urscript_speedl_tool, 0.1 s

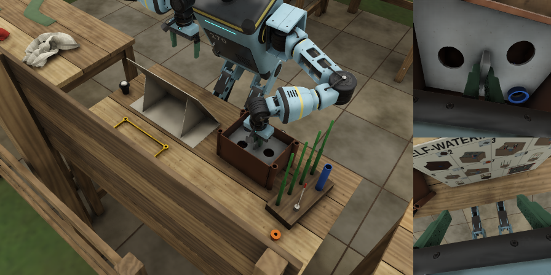R -87 835 1186, 0 100 0, -77 0 63, 110. L 208 1073 893, 12 99 11, -74 1 67, 10. Base. Camera 1195, 0 76 65, 100 0 0

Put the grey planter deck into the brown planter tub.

speedl(in_tool([0.000, 0.000, 0.000, 0.00, 0.00, 0.00]), a=5) # right
rq_move(0) # right
speedl(in_tool([0.013, 0.000, 0.092, 0.00, 0.00, 0.00]), a=5) # left
rq_move(255) # left
set_base([0.000, 0.000, 0.00])
